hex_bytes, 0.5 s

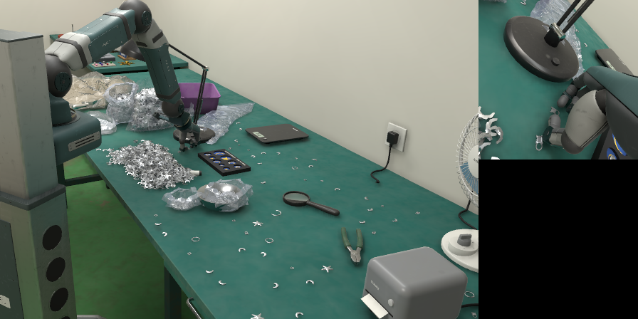R -155 720 1787, -5 100 6, 61 -2 79, 8, tips 18 30 106, 18 63 108, 6 44 74. Base. Camera 715, 2 39 92, 100 -5 0

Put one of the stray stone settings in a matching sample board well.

800800800800800800FFF7FF8417F780D7967FC800800800800800800
